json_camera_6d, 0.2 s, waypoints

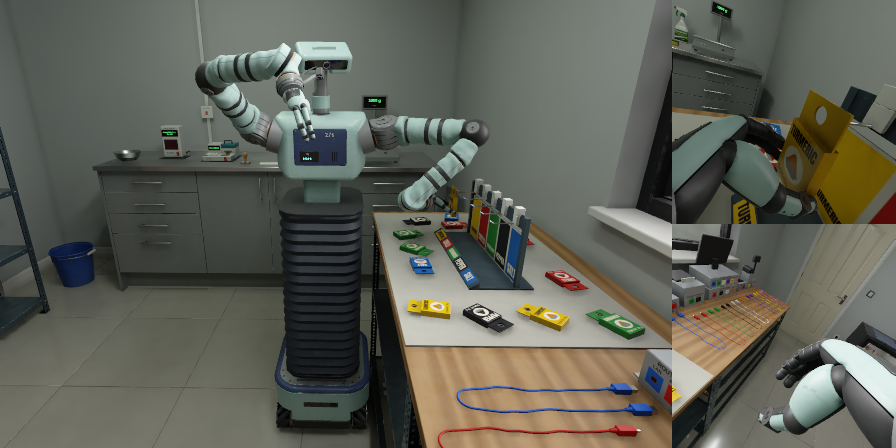R -58 -207 920, 34 90 28, -2 31 -95, 34, tips 12 16 104, 18 63 105, 3 63 105. L 413 -55 1432, 90 41 16, 1 35 -94, 51, tips 13 -4 105, 18 -68 105, 3 -68 105. Base. Camera 538, 0 -94 -33
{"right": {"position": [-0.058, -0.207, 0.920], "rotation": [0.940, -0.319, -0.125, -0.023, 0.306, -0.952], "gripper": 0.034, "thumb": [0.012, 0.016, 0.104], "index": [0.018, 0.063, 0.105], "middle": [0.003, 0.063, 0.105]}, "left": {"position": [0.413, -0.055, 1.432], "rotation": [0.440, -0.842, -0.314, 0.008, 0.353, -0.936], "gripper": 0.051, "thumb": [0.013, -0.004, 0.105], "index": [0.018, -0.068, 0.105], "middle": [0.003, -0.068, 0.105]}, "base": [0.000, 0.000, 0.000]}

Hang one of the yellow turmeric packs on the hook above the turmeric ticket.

{"right": {"position": [-0.058, -0.207, 0.920], "rotation": [0.939, -0.319, -0.125, -0.023, 0.305, -0.952], "gripper": 0.034, "thumb": [0.012, 0.016, 0.104], "index": [0.018, 0.062, 0.105], "middle": [0.003, 0.063, 0.105]}, "left": {"position": [0.429, -0.054, 1.432], "rotation": [0.429, -0.847, -0.314, 0.009, 0.352, -0.936], "gripper": 0.036, "thumb": [0.014, -0.017, 0.104], "index": [0.018, -0.060, 0.105], "middle": [0.003, -0.065, 0.104]}, "base": [0.000, 0.000, 0.000]}
